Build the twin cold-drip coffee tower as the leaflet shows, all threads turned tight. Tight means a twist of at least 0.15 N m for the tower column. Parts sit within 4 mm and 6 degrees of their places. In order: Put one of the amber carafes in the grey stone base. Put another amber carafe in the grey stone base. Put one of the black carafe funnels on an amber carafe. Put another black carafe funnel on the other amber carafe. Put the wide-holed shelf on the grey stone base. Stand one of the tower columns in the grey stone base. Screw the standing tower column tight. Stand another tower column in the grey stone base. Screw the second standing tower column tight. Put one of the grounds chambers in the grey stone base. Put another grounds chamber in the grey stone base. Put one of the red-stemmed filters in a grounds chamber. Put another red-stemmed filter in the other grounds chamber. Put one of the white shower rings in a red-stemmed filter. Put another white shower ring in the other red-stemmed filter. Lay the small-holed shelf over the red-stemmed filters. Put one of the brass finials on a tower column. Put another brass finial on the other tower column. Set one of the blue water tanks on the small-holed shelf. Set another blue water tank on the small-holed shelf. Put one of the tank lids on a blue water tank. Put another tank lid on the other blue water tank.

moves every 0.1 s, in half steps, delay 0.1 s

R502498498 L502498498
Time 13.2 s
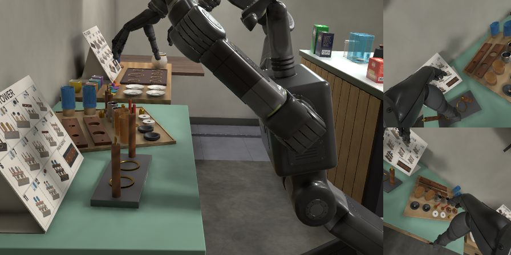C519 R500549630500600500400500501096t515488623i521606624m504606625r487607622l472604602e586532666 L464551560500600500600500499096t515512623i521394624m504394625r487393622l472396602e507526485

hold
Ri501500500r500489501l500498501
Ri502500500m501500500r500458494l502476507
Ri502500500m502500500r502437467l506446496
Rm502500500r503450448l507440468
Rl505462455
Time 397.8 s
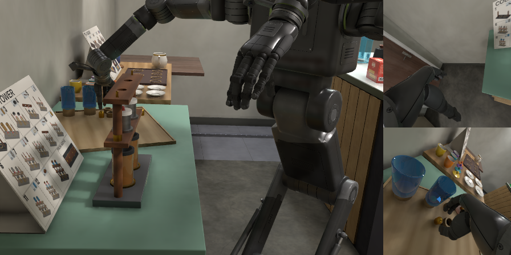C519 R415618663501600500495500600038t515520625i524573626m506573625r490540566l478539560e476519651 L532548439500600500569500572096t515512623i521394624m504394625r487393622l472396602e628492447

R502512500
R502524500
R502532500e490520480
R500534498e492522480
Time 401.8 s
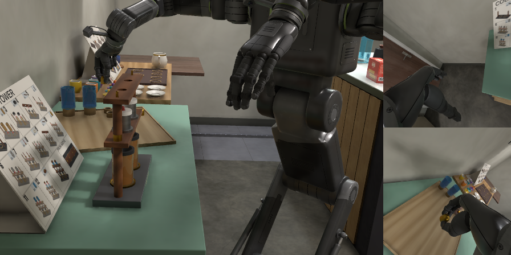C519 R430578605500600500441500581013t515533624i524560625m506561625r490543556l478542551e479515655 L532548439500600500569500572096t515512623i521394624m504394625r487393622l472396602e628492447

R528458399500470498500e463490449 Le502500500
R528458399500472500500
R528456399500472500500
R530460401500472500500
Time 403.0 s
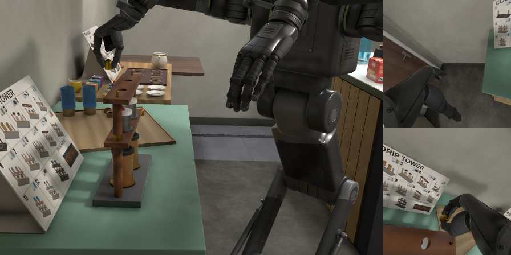C519 R448553539500600501404500528013t515532624i524560625m506561625r490543556l478542551e461506612 L532548439500600500569500573096t515512623i521394624m504394625r487393622l472396602e628493447

R530480395498470500500
R530486395498470500500e506484418
R530490395498468500500
R528492397498468500500
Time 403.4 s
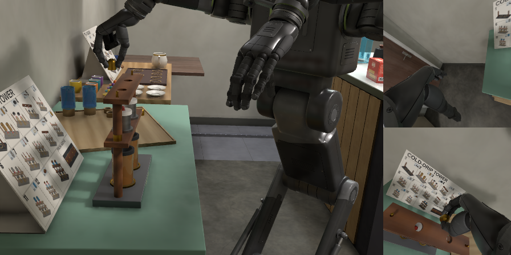C519 R454549516500600501400500506013t515533624i524560625m507561625r490543556l478542551e461503594 L532548439500600500569500572096t515512623i521394624m504394625r487393622l472396602e628492447

R528496399498470500500
R526500407498474500500
R523502424498478502500e519498442
R515512448498484502500
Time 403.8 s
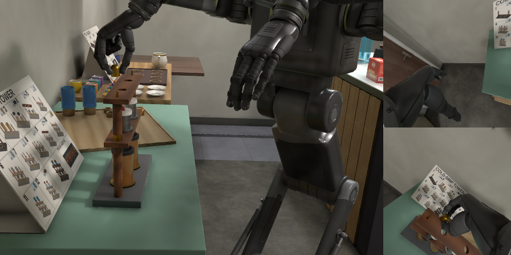C519 R460549495501600501401501485013t515532624i524560625m507561625r490543556l478542551e465502578 L532548439500600500569500572096t515512623i521394624m504394625r487393622l472396602e628492447

R507520470498490500500t503513496i498491497m499494498
R504522488
R502514498500498500500
R500506502
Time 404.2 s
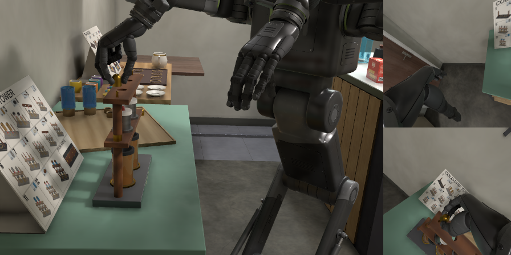C519 R461553488500600500402500478013t516532624i524560625m506560625r490543556l478542551e467504571 L532548439500600500569500572096t515512623i521394624m504394625r487393622l472396602e628492447

R500500504498500500500
hold
R500496502
R500496502
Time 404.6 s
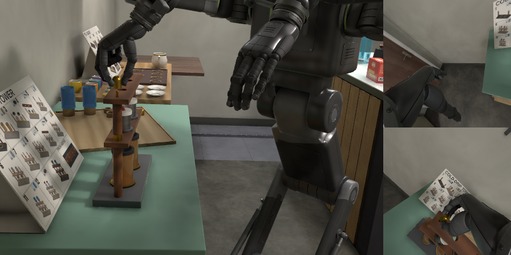C519 R461554488500600500402500478013t516532624i524560625m505560625r490543556l478542551e467504572 L532548439500600500569500572096t515512623i521394624m504394625r487393622l472396602e628492447

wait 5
R500498506
Rt501513496
hold
hold
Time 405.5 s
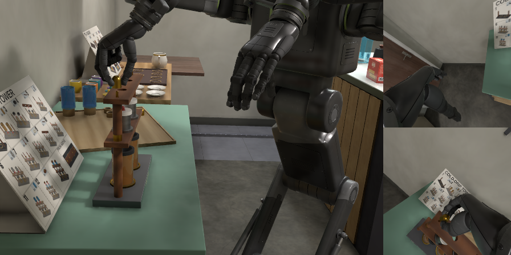C519 R461554489500600500402500478013t516532624i524560625m505560625r490543556l478542551e467504572 L532548439500600500569500572096t515512623i521394624m504394625r487393622l472396602e628492447

R500500504498500502500
R500504506496500504500
R502510506
R502512504496500502500
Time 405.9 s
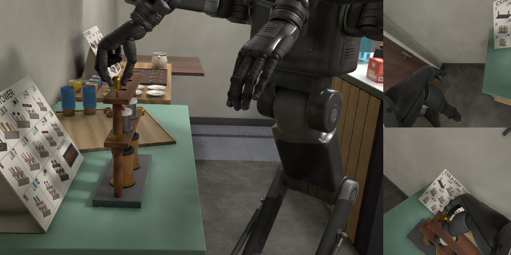C519 R461555489499600499402499478013t515532624i524560625m505560625r490543556l478542551e466505573 L532548439500600500569500572096t515512623i521394624m504394625r487393622l472396602e628492447

R500510504
R500508504
hold
hold
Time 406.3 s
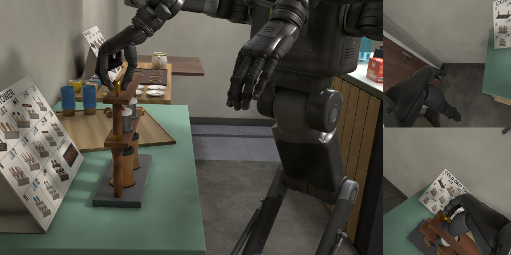C519 R461557489498600497403497478013t515532624i524560625m505560625r490543556l478542551e466506573 L532548439500600500569500572096t515512623i521394624m504394625r487393622l472396602e628492447

hold
hold
R500504502
R500510502
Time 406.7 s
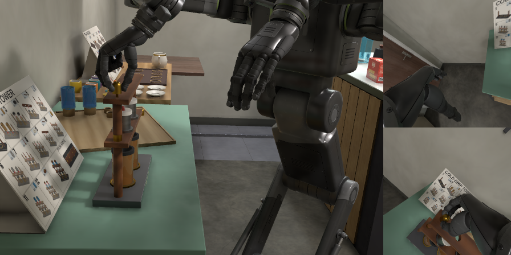C519 R461557489498600497403497478013t515532624i524560625m505560625r490543556l478542551e466506573 L532548439500600500569500573096t515512623i521394624m504394625r487393622l472396602e628492447

R500510504
R500506504
hold
hold
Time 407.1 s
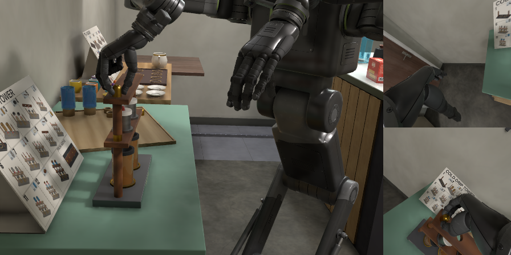C519 R461559489498600497403497478013t515532624i524560625m505560625r490543556l478542551e466507573 L532548439500600500569500572096t515512623i521394624m504394625r487393622l472396602e628492447

hold
Rt500507498i499495498m500497499
Rt499500500i500499500m500499500
Rt500499500i500501500m500501500
Rt500499500i500502500m500502500
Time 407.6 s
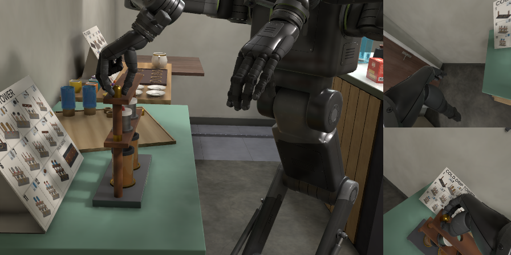C519 R461560489498600497403497478014t515531624i524560625m505560625r490543556l478542551e466508573 L532548439500600500569500572096t515512623i521394624m504394625r487393622l472396602e628492447

Rt500499500i500502500m500503500
R500496502t500498500i500503500m500503500
R500482502t500491500i500510500m500509500r500498504l501498502
R500464506t500490500i500510500m500510500l500499503
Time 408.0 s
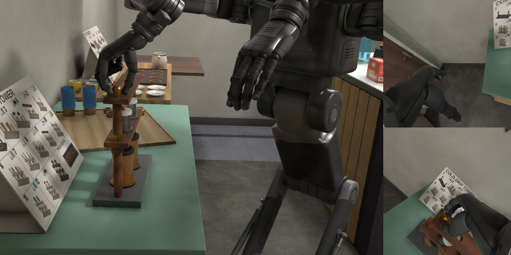C519 R461560489498600497402497478019t515529624i524563626m505563625r490543556l478542551e466508573 L532548439500600500569500572096t515512623i521394624m504394625r487393622l472396602e628492447

R494456522t500493500m501508500r500498507l501498506e496474518
R487456540r500500504
R477464566500502500500r500500504l500500502
R472470587l500500502
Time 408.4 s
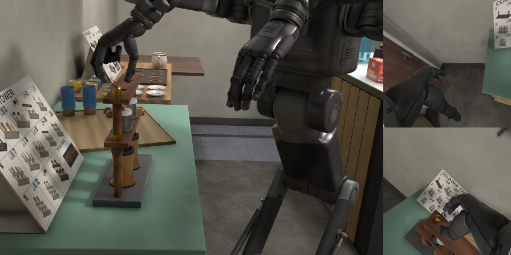C519 R460552493498600497402497478038t515520624i524573626m506573625r490541562l479539557e465503578 L532548439500600500569500572096t515512623i521394624m504394625r487393622l472396602e628492447

R468472599r500500502
R464472603500502498500e490490600
R466476605500504498500r500499501l500500501
R470480607502506500500r500499501
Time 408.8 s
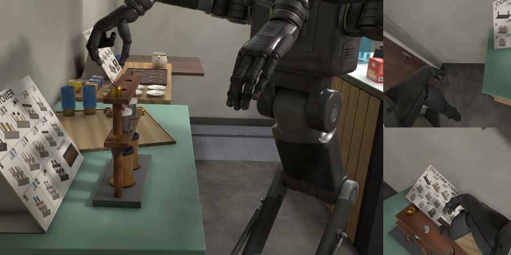C519 R453546513498600497402497479038t515520624i524573626m506573625r490541565l478539559e461502598 L532548439500600500569500572096t515512623i521394624m504394625r487393622l472396602e628492447

R476490608502510500500
R480498610500516500500
R486512610500522500500
R492524608502526500500
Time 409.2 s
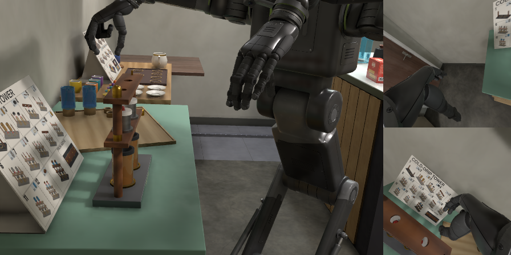C519 R447544537498600497401497487038t515520624i524573626m506573625r490540566l478539559e462504620 L532548439500600500569500572096t515512623i521394624m504394625r487393622l472396602e628492447

R498534606502530498500
R502540602500532498500
R506544600502534498500
R508546600502534500500
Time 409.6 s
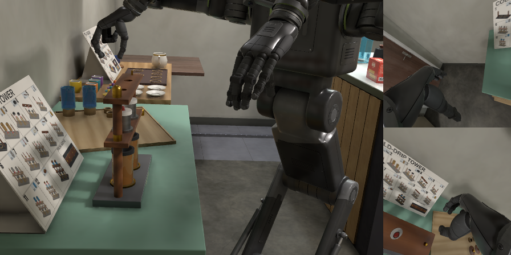C519 R445551560498600497400498509038t515520624i524573626m506573625r490540566l478539559e468509638 L532548439500600500569500572096t515512623i521394624m504394625r487393622l472396602e628492447

R506548600502534500500
R506546602500534498500
R506546602500534498500
R508546602502536500500
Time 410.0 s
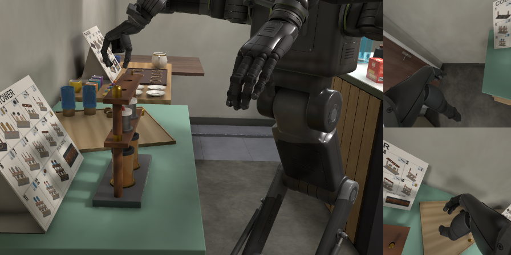C519 R446562581498600498406499534038t515520624i524573626m506573625r490540566l478539559e477514653 L532548439500600500569500572096t515512623i521394624m504394625r487393622l472396602e628492447

R508546600502536500500
R506546598500534500500e559512553 Le500498500
R506546600500534498500
R506546598500534498500
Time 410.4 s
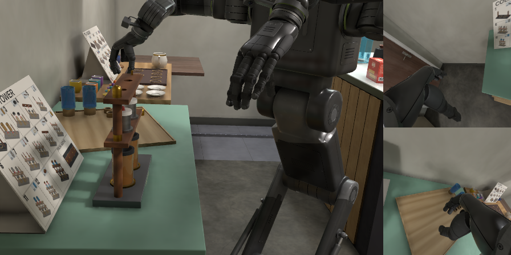C519 R447572603498600499418499557038t515520624i524573626m506573625r490540566l478539559e489516666 L532548439500600500569500572096t515512623i521394624m504394625r487393622l472396602e628492447

R506548600502534500500
R504546600502534500500
R506546600502536500500
R506546600502536500500e544502523
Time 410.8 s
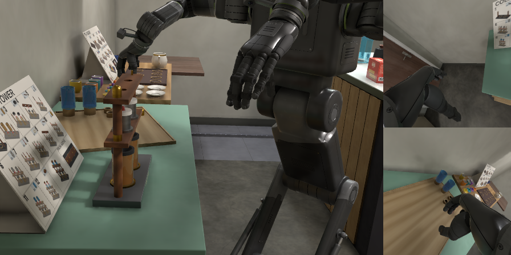C519 R448583625499600499435500576038t515520624i524573626m506573625r490540566l478539559e502516674 L532548439500600500569500572096t515512623i521394624m504394625r487393622l472396602e628492447

R506546600500534500500e542504521
R506546600500534498500e538504517 Le500502498
R506542594500532500500e526502510
R504542586502530500500e518502506
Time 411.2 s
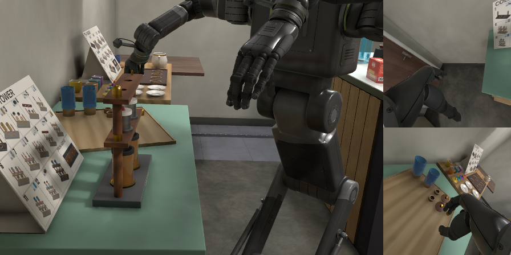C519 R449593648499600499457500590038t515520624i524573626m506573625r490540566l478539559e511517678 L532547440500600500569500572096t515512623i521394624m504394625r487393622l472396602e628493447

R506538580502528500500e516506506
R505534574500528500500
R507534570500528500500
R509536564502528500500
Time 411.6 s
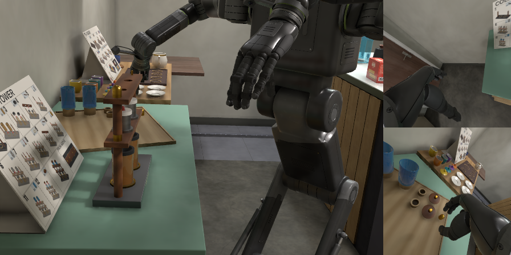C519 R450602666500600499478500597038t515520624i524573626m506573625r490540566l478539559e514518680 L532548440500600500569500572096t515512623i521394624m504394625r487393622l472396602e628493447

R515536550502528500500
R521536534500526500500
R518538516500520500500
R514538504500512498500e484516492
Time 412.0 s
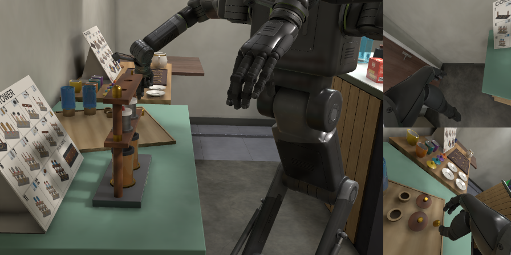C519 R453611677500600500498500600038t515520624i524573626m506573625r490540566l478539559e513519679 L532548440500600500569500572096t515512623i521394624m504394625r487393622l472396602e628493447

R508528498502506500500
R502516496
R500506496500500500500
hold
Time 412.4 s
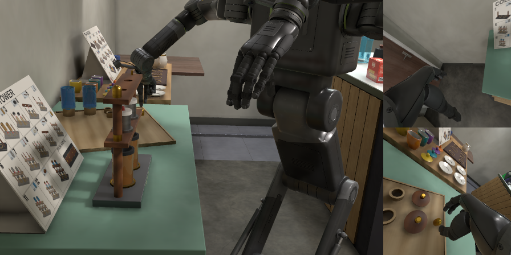C519 R455618678500600500504500600038t515520624i524573626m506573625r490540566l478539559e510521678 L532548439500600500569500572096t515512623i521394624m504394625r487393622l472396602e628493447

hold
hold
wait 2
R502496496
R502496494
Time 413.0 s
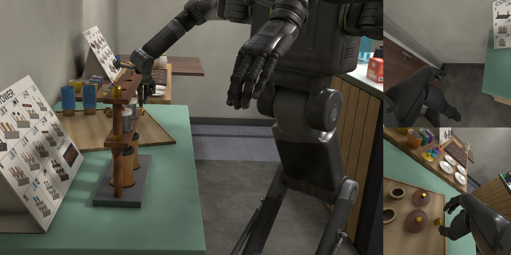C519 R455618678500600500504500600038t515520624i524573626m506573625r490540566l478539559e510521678 L532548439500600500569500572096t515512623i521394624m504394625r487393622l472396602e628493447

hold
hold
R500498498
R500500498
R500510498
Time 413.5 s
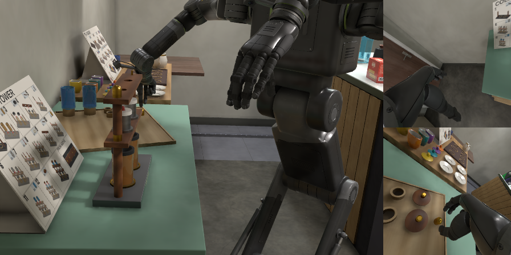C519 R455618677500600500504500600038t515520624i524573626m506573625r490540566l478539559e510521678 L532548439500600500569500572096t515512623i521394624m504394625r487393622l472396602e628493447

R498524498
R498532498
R500534496
R500526498
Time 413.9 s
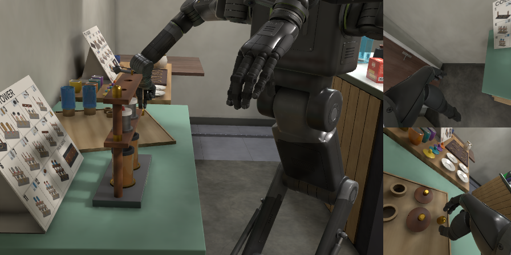C519 R454624677500600500504500600038t515520624i524573626m506573625r490540566l478539559e507522676 L532548440500600500569500572096t515512623i521394624m504394625r487393622l472396602e628493447

R500516498
R502506498
hold
hold
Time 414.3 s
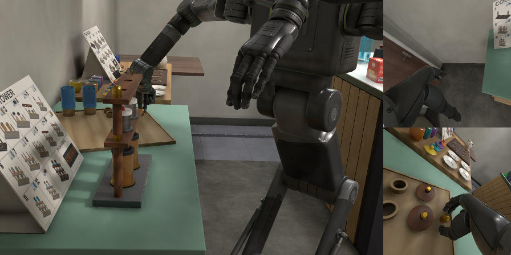C519 R455627677500600500504500600038t515520624i524573626m506573625r490540566l478539559e503523675 L532548439500600500569500572096t515512623i521394624m504394625r487393622l472396602e628493447

Rt500502500i500497500m500498500
Rt500505500i500494500m500495500
Rm500495500
Rt500504500i500494500m500495500
Rt500504500i500494500m500495500
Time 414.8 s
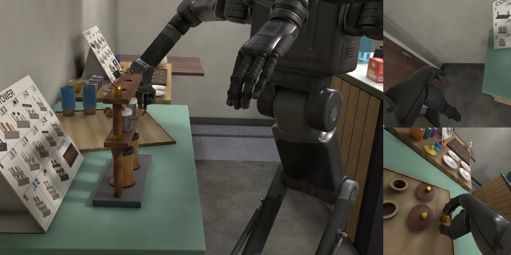C519 R455627677500600500504500600030t515524624i524568626m506569625r490540566l478539559e503523675 L532548439500600500569500573096t515512623i521394624m504394625r487393622l472396602e628493447

Rt500504500i500494500m500495500
Rt500504500i500494500m500495500
Rt500504500i500494500m500495500
Rt500504500i499493500m500495500
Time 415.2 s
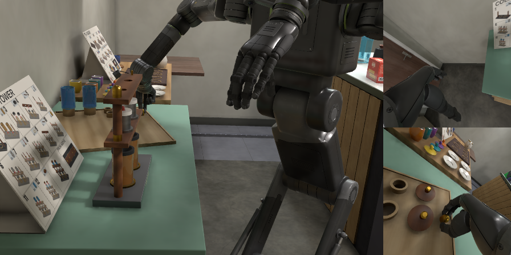C519 R455627677500600500504500600019t515528624i524561626m506563625r490540566l478539559e503523675 L532548439500600500569500572096t515512623i521394624m504394625r487393622l472396602e628493447

Rt500499500i499499499m500495500
Rt500503499i499497499m500499499
Rt501510497i499495498m500498498r500500499l501500499
R500496498t501513497i499494498m500497498r500500497l501500497
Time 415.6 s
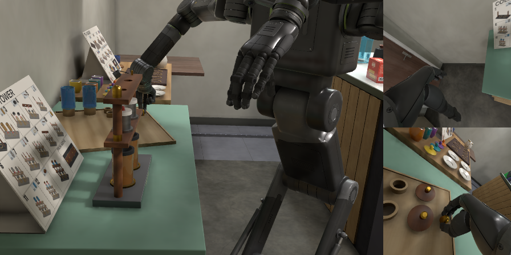C519 R455627677500600500504500600016t515528625i524558626m506559626r490540566l478539559e504523675 L532548439500600500569500572096t515512623i521394624m504394625r487393622l472396602e628493447

R498484496500498500500i499494498
R498468492500496500500r500500497l501500497
R494456482500492500500i499493498m499495498r500500497
R489446468500486500500l500500498
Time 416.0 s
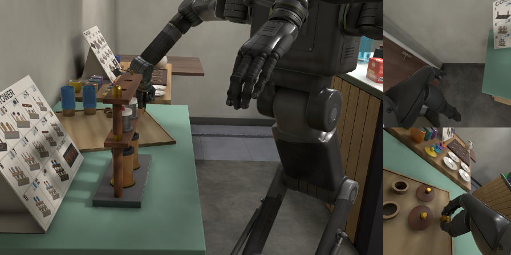C519 R454624677500600500503500600014t515531624i524558626m507560625r490540563l479539556e505522676 L532548440500600500569500572096t515512623i521394624m504394625r487393622l472396602e628493447

R483432454502478500500t502512497m500494498r500500497l500500498
R477422444502472500500t502513496i498492497m500494497l500500498
R475416438500468500500t502514496r500501497l500501498e516490508
R473414435500468500500l500501498e512494506
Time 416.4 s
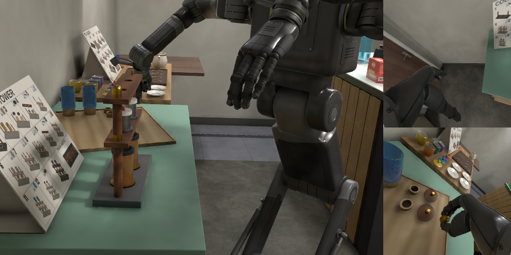C519 R451611668500600500488500599013t515531624i525558626m506559625r490540559l479540554e509519678 L532548439500600500569500573096t515512623i521394624m504394625r487393622l472396602e628493447

R475416434500468500500
R477416432500468500500r499501499l500501499
R481420428500468500500
R483422424500466500500
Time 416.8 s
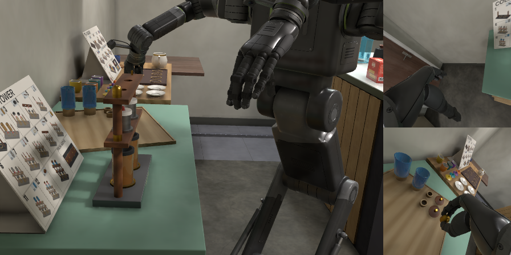C519 R445593654500600500464500593012t515531624i525557626m506559625r490541557l478541552e510517678 L532548439500600500569500573096t515512623i521394624m504394625r487393622l472396602e628493447

R488426420500468500500r500502499e482502492
R492428416500468500500e476506488
R496432412500468500500
R500436410500468500500
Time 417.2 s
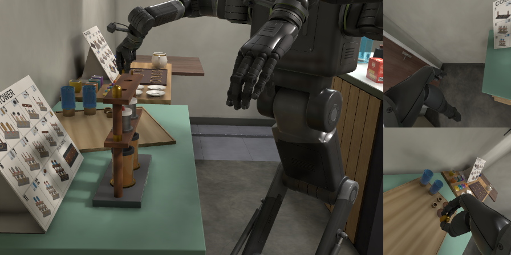C519 R442577637500600500442500582012t515531624i525557626m506559625r490543556l478541551e507517677 L532548439500600500569500573096t515512623i521394624m504394625r487393622l472396602e628493447

R502440408500468500500
R504442406498468498500
R506442406500468498500
R506442408500468500500
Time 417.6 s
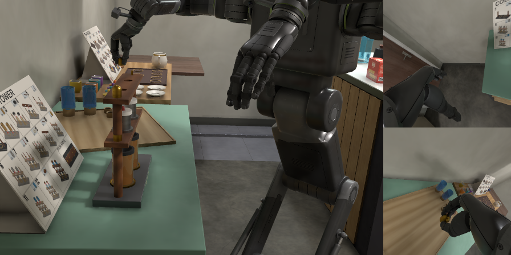C519 R443564618500600500425500566012t515531624i525557626m506559625r490543556l478541551e497516671 L532548439500600500569500572096t515512623i521394624m504394625r487393622l472396602e628493447

R506442406500468500500
R508446406500468500500
R514452402498466500500
R520460400498466500500
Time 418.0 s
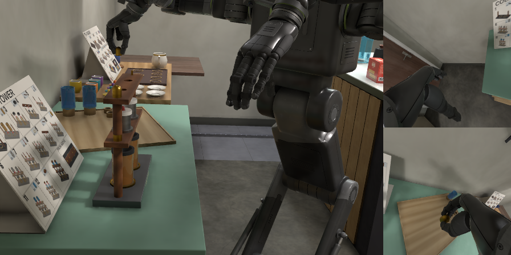C519 R444552598500600501411500546012t515531624i525557626m506559625r490543556l478541551e485514662 L532548439500600500569500572096t515512623i521394624m504394625r487393622l472396602e628493447

R528472399500466500500
R536482399500466500500
R542496401500466500500
R548508405498468500500e463486433
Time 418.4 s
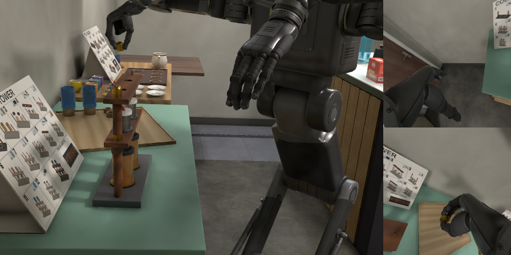C519 R449546576500600501402500521012t515531624i525557626m506559625r490543556l478541551e474511648 L532548439500600500569500573096t515512623i521394624m504394625r487393622l472396602e628493447

R546514419498472500500e471484441
R541514433498476500500e477490446
R529520451500484500500
R517528472500490500500
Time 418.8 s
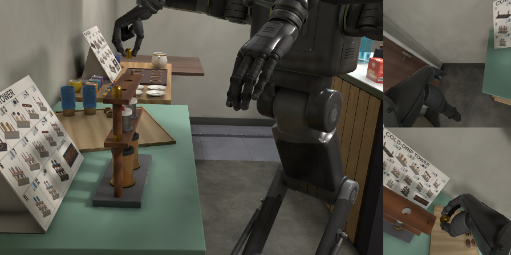C519 R459549558500600500400500500012t515531624i525557626m506559625r490543556l478541551e467509634 L532548439500600500569500572096t515512623i521394624m504394625r487393622l472396602e628493447

R510524488
R506514496498498500500
R502506500
hold
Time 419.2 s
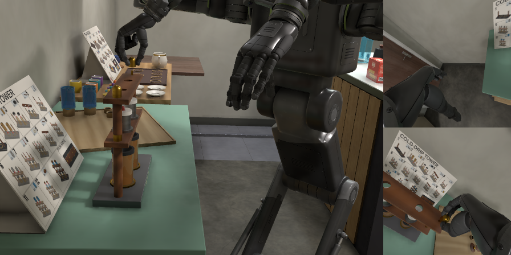C519 R461554553500600500400500495012t515531624i525557626m506559625r490543556l478541551e465510631 L532548439500600500569500572096t515512623i521394624m504394625r487393622l472396602e628493447

R502498502
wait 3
R502496502
R504496504
hold
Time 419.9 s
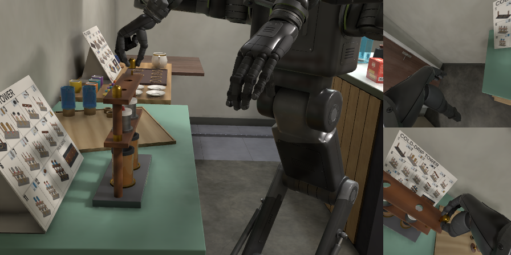C519 R461554554500600500400500495012t515531624i525557626m506559625r490543556l478541551e465510631 L532548439500600500569500572096t515512623i521394624m504394625r487393622l472396602e628493447

R502498502
hold
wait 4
R502506500
R502514498500500502500
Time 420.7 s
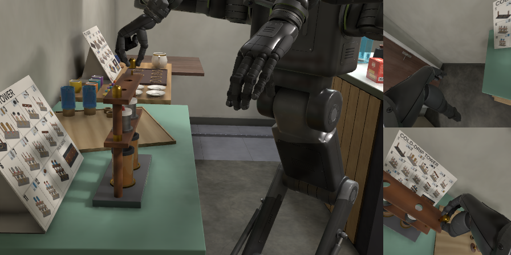C519 R461554554500600500400500495012t515531624i525557626m506559625r490543556l478541551e465510631 L532548439500600500569500572096t515512623i521394624m504394625r487393622l472396602e628493447

R502514498
R502510500
R502506500
hold
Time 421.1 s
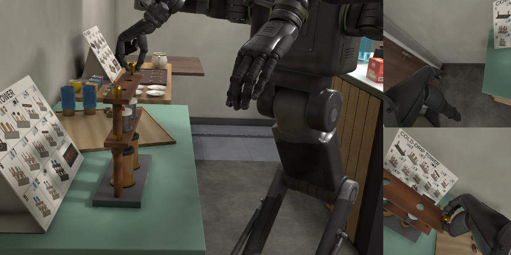C519 R461558554499600500400499495012t515531624i525557626m506559625r490543556l478541551e465511631 L532548439500600500569500572096t515512623i521394624m504394625r487393622l472396602e628493447

hold
hold
R502502502i497491497m500495499
R502508502
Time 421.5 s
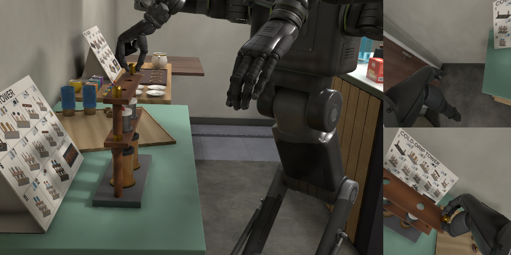C519 R461558554499600500400499495012t515531624i525557626m506559625r490543556l478541551e465511631 L532548439500600500569500572096t515512623i521394624m504394625r487393622l472396602e628493447

R502510500
R502506500
hold
hold
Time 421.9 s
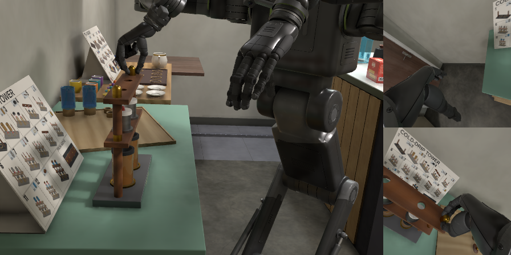C519 R461560553499600500400499495013t515531624i524558626m506559626r490543556l478541551e465512631 L532548439500600500569500572096t515512623i521394624m504394625r487393622l472396602e628493447

Rt501507498i499495498m500497498
Rt500499500i500499500m500499500
Ri500501500m500501500
Rt500499500i500502500m500502500
Rt500499500i500502500m500503500
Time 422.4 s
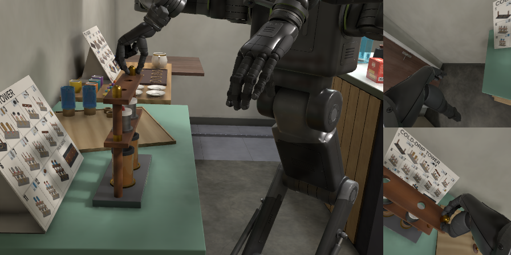C519 R461560554499600500400499495016t515529624i524559626m506560626r490543556l478541551e465512631 L532548439500600500569500572096t515512623i521394624m504394625r487393622l472396602e628493447

Rt500498500i500503500m500503500
R502484502t500492500i500512499m500510500r500498503l500499502
R500468504t500487500i500516499m500513500r500497504l501498505
R492460516500502500500t501484500i500518500m500516500r500498506
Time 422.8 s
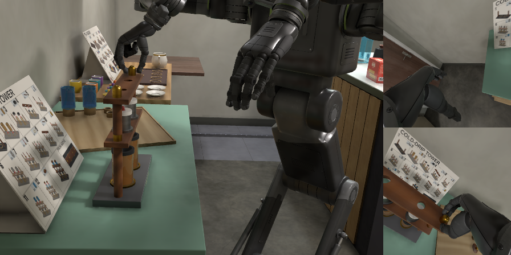C519 R461558554499600500400499495029t514524624i524567626m506568626r490542558l478541552e465512631 L532548439500600500569500572096t515512623i521394624m504394625r487393622l472396602e628493447

R485464534500504500500t501483500i500517500m500516500l500499502
R475478556500506500500t500484500i500515500m500516500l500500502
R467492575500506500500t500491500r500500502
R460500589500508500500r500500502
